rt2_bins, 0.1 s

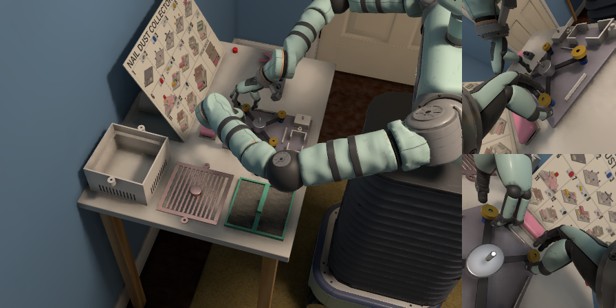R 535 -52 46, 0 0 -100, 100 4 0, 33, tips 13 16 104, 21 62 105, 5 62 105. L 537 58 45, 0 0 -100, 19 98 0, 34, tips 13 -16 104, 20 -63 106, 5 -63 105. Base. Camera 287 992 1166, 17 -60 -78, -96 -28 1

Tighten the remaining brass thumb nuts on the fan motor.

0 128 128 134 128 128 128 149 128 128 128 128 128 128 128 128 128 128 129 134 128 128 128 150 128 128 128 128 128 128 128 128 128 128 128 128
